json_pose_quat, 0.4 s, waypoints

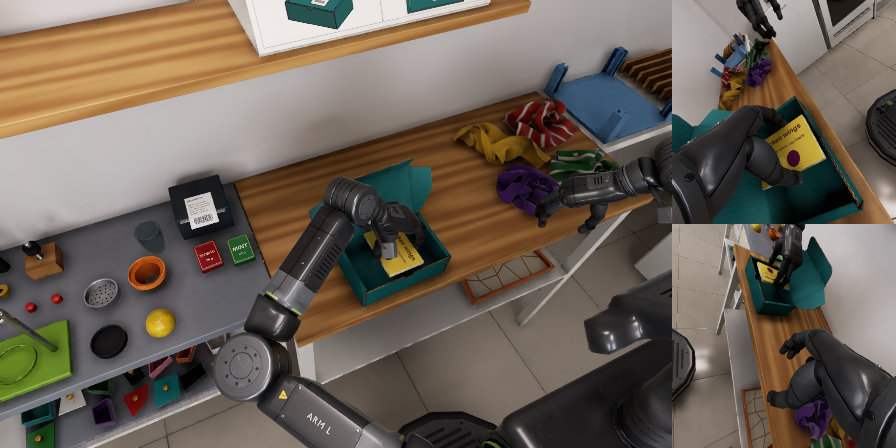R 374 -261 142, 0 0 -100, 65 76 0, 62, tips 15 8 124, 24 85 125, 6 85 125, -9 40 65, -21 39 60. L 480 60 90, -1 0 -100, -3 100 0, 75, tips 15 -2 125, 24 -91 125, 6 -92 125, -10 -43 56, -22 -41 51. Base. Camera 96 376 833, 54 -25 -81, -40 -92 1
{"right": {"position": [0.374, -0.261, 0.142], "rotation": [0.000, -0.345, -0.939, 0.001], "gripper": 0.062, "thumb": [0.015, 0.008, 0.124], "index": [0.024, 0.085, 0.125], "middle": [0.006, 0.085, 0.125], "ring": [-0.009, 0.040, 0.065], "little": [-0.021, 0.039, 0.060]}, "left": {"position": [0.480, 0.060, 0.090], "rotation": [0.007, 0.017, -1.000, 0.002], "gripper": 0.075, "thumb": [0.015, -0.002, 0.125], "index": [0.024, -0.091, 0.125], "middle": [0.006, -0.092, 0.125], "ring": [-0.010, -0.043, 0.056], "little": [-0.022, -0.041, 0.051]}, "base": [0.000, 0.000, 0.000]}

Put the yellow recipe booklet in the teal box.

{"right": {"position": [0.373, -0.261, 0.142], "rotation": [-0.001, -0.345, -0.939, 0.001], "index": [0.024, 0.086, 0.125], "ring": [-0.010, 0.040, 0.066], "little": [-0.021, 0.039, 0.059]}, "left": {"position": [0.483, 0.054, 0.068], "rotation": [0.003, 0.026, -1.000, 0.006], "gripper": 0.060, "thumb": [0.017, -0.025, 0.124], "index": [0.022, -0.073, 0.124], "middle": [0.006, -0.087, 0.126], "ring": [-0.011, -0.043, 0.056], "little": [-0.021, -0.041, 0.052]}}
